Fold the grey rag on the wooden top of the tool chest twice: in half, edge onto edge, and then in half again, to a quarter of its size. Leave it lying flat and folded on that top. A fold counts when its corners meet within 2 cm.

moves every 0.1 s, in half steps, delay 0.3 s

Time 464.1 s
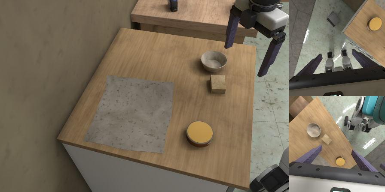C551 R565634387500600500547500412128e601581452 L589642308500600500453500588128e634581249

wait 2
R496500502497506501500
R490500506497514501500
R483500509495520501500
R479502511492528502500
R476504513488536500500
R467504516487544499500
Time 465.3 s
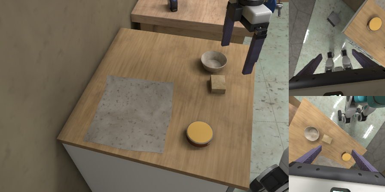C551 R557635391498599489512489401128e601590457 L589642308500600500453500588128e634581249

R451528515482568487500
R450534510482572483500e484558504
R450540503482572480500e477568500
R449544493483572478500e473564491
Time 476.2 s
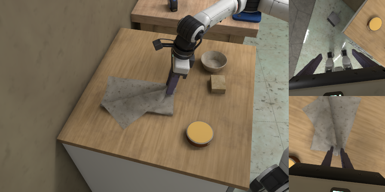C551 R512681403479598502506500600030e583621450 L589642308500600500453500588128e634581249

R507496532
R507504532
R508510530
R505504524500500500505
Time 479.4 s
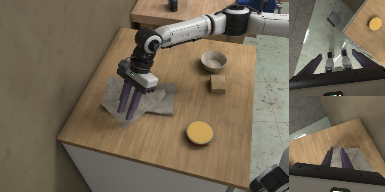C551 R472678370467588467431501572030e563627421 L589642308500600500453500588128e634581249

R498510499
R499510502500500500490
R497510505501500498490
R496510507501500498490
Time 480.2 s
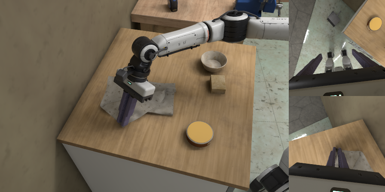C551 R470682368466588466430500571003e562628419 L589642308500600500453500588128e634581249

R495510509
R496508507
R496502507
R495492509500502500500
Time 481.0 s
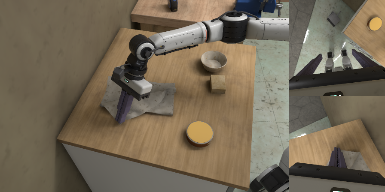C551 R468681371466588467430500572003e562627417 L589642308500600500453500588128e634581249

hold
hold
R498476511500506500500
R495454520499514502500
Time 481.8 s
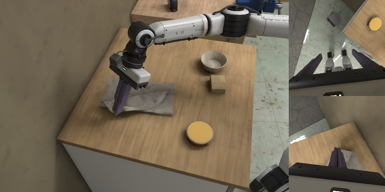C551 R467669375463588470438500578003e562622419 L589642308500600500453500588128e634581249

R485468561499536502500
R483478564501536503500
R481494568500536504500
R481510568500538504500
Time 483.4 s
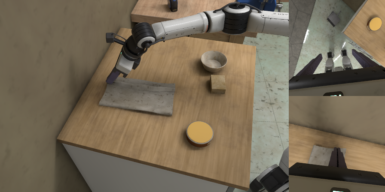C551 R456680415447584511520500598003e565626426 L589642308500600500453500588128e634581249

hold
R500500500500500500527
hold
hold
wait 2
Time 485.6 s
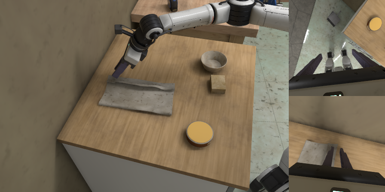C551 R463676423447584510518499598045e571624436 L589642308500600500453500588128e634581249

R548484475507470484500
R548490475507470484500
R548494475506470482500
R550494471506470482500
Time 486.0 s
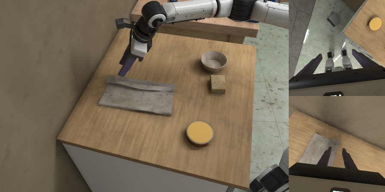C551 R472670419456589505496493600046e573621439 L589642308500600500453500588128e634581249

R550494471507472484500
R549496473507472484500
R549500473506470482500
R550502474506470482500e497490501
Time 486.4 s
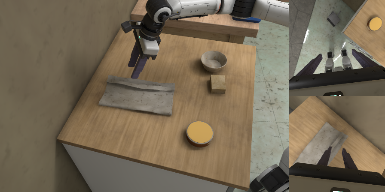C551 R483668413466594500472490595046e574620440 L589642308500600500453500588128e634581249

R551502472507470484500
R551500472507470484500
R550502471507472484500
R550506471507472484500
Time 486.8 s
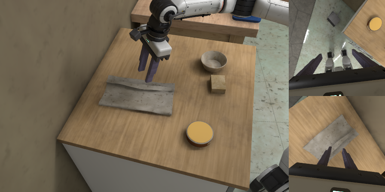C551 R494668407478598499450489586046e574618440 L589642308500600500453500588128e634581249

R548510475507472484500
R544512477505474484500
R528510484502482489500
hold
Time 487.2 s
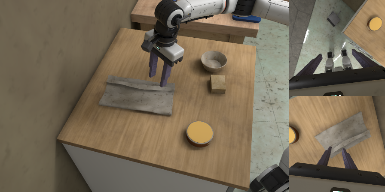C551 R505669401490599502431492572046e573619439 L589642308500600500453500588128e634581249

R501502498501500498500
hold
R500500500500500500461
R490498501499510502500
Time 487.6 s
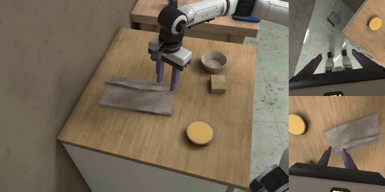C551 R510671398496600503423495564046e572619439 L589642308500600500453500588128e634581249

R478498501498526503500
R472498500500534504500
R471500502500534504500
R471500502499534506500
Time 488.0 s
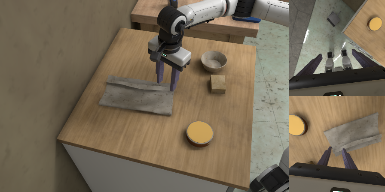C551 R508670398496600503427495568029e571619437 L589642308500600500453500588128e634581249

R470500503499536506500
R470502503500536504500
R471502502498534503500
R471502502499534506500
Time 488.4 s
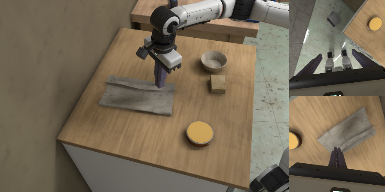C551 R502670399493600504448493585003e569619434 L589642308500600500453500588128e634581249

R473504503499534506500
R474506501500534504500
R473506503500534504500
R475508504499534506500
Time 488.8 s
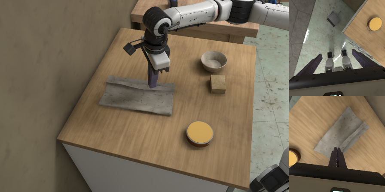C551 R496671399491600505470493595003e567619430 L589642308500600500453500588128e634581249

R476510505499534506500
R476512502500534504500
R478514501500534504500
R478524501500526504500
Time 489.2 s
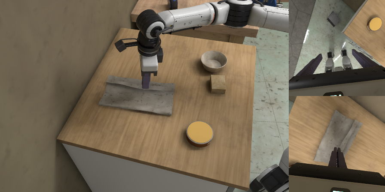C551 R490673400489599507500493600003e564619425 L589642308500600500453500588128e634581249

R478536501498516503500
R484538500
R493534500500500500511
R499520502
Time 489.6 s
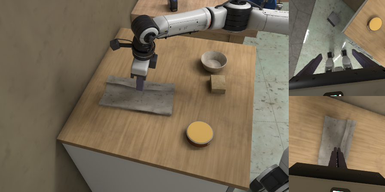C551 R485677400488599508522495597003e562621420 L589642308500600500453500588128e634581249

R501506503500500500522
R502502508
R503502511500500500532
R503504511
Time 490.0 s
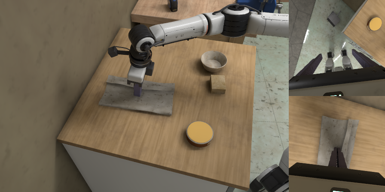C551 R483683400488599508523495597003e562623419 L589642308500600500453500588128e634581249

R503504511500500500510
R503502514
R503504514503500499511
R503502514
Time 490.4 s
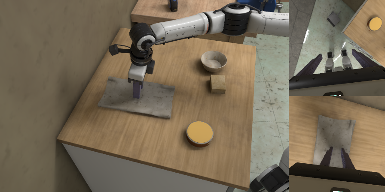C551 R484682402488599508524495597044e563623422 L589642308500600500453500588128e634581249

R503504511500500500510
R503504514
R503504514
R503502511
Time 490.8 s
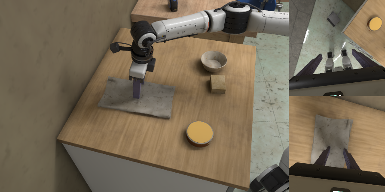C551 R484682405488599508524495597065e564623424 L589642308500600500453500588128e634581249

R504502509503500499480
R503490507503494499500
R502474504502486497500
R507464497502476497500
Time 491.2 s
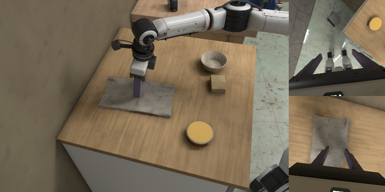C551 R485682407487599507524496597066e565623425 L589642308500600500453500588128e634581249

R511464493502468497500
R517468491501464494500
R522472490501462494500
R526476488500462496500
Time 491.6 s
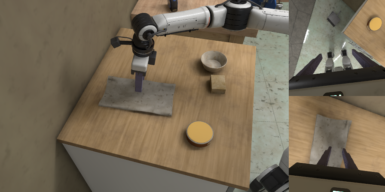C551 R486677407488599507510494599046e565620426 L589642308500600500453500588128e634581249

R530482488500464496500
R532486489501464494500
R535490488501464494500
R536492486501464494500
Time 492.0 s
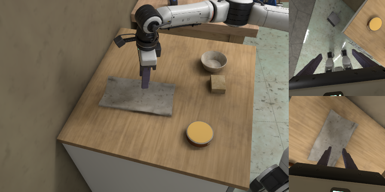C551 R491671405490599505481493598046e567619430 L589642308500600500453500588128e634581249

R538496487501464494500
R538498487501464494500
R538500487501462494500
R536506486501462494500
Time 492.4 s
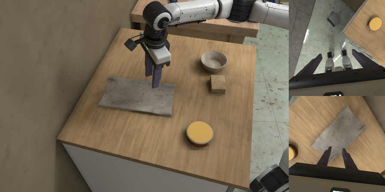C551 R499669402493600504455493589046e569619434 L589642308500600500453500588128e634581249

R532514489500464496500
R523512493500476496500
hold
hold
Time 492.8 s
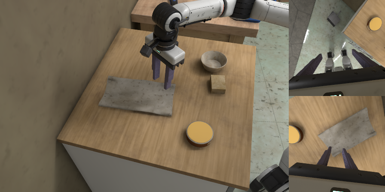C551 R507669399495600504431494572046e572619438 L589642308500600500453500588128e634581249

R500500500500500500500
hold
hold
R500508496500490500500
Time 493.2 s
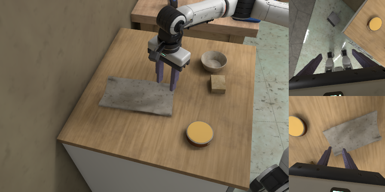C551 R509670398496600504425495566046e572620438 L589642308500600500453500588128e634581249

R501518487500476500500e501496503
R501524482500468500500
R501524482500466500500
R503526483500466500500
R504526486500466500500
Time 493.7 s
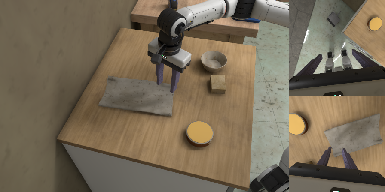C551 R510673397496600503418495557046e572619438 L589642308500600500453500588128e634581249

R504528489500468500500
R502528492498472499500
R501526494498482499500
R500522496500494500488
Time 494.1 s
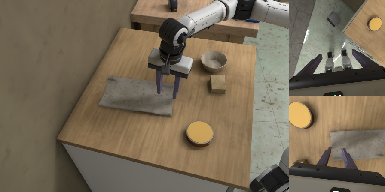C551 R510679393495600502406495534046e572621438 L589642308500600500453500588128e634581249

R498514499
R497510501500500500477
R495510501
R489510503501502503490
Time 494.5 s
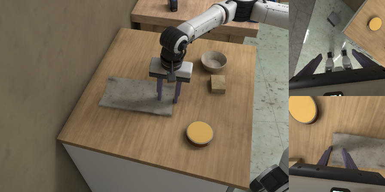C551 R511683392495600501403495523046e572622438 L589642308500600500453500588128e634581249

R491508504500502500490
R488508505500500500490
R486508503502500501490
R489510503500500500492
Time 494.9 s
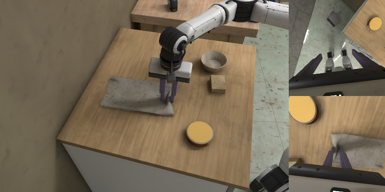C551 R510683392495600501403495523024e572622437 L589642308500600500453500588128e634581249

R488510505500502500493
R488508505501502498493
R491510504501500498495
hold
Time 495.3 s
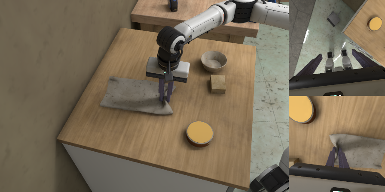C551 R507683393495600501403495523013e571622436 L589642308500600500453500588128e634581249

R495504504
R492494505
R488480505
R487466502500502500490
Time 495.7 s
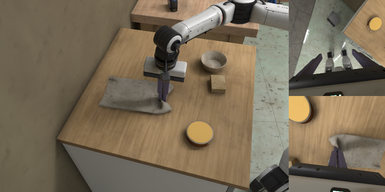C551 R506683393495600501403495522004e570622435 L589642308500600500453500588128e634581249

R485458502
R484458504
R487470502
R495486501
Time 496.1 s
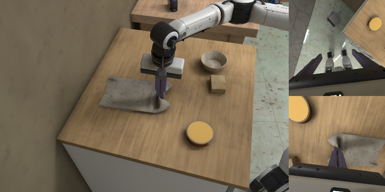C551 R503678394495600501403495523004e569620433 L589642308500600500453500588128e634581249

hold
hold
R485482502501500505500
R468462507503500514500
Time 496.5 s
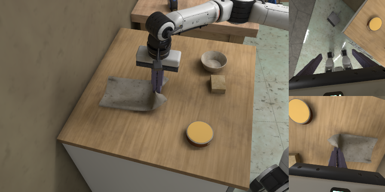C551 R501673394495600501403495523004e568619431 L589642308500600500453500588128e634581249

R455452508504498516500
R442454512505498519500
R430468516506500522500
R424484518506500522500
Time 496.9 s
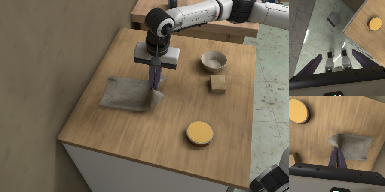C551 R496667395489599503403488523004e567617430 L589642308500600500453500588128e634581249

R424502518506500522500
R425518516506500522500
R433536516506500522500
R441546514504500521500
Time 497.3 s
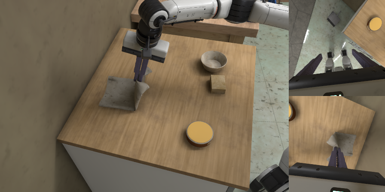C551 R481661399474596506406474522004e564615425 L589642308500600500453500588128e634581249

R449552512503500518500
R460550509503500514500
R473542507502500508500
R481532505
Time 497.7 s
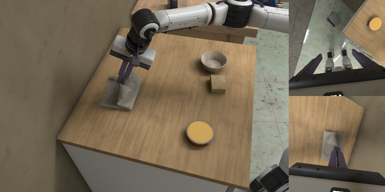C551 R467669402461591509411459521004e563619422 L589642308500600500453500588128e634581249

R490518501
R498506499
hold
hold
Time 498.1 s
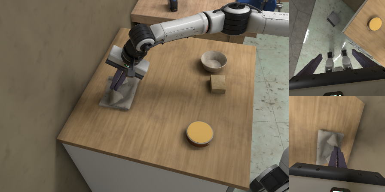C551 R461678403456589511413455520004e562622419 L589642308500600500453500588128e634581249

hold
hold
R500500500500500500529
hold
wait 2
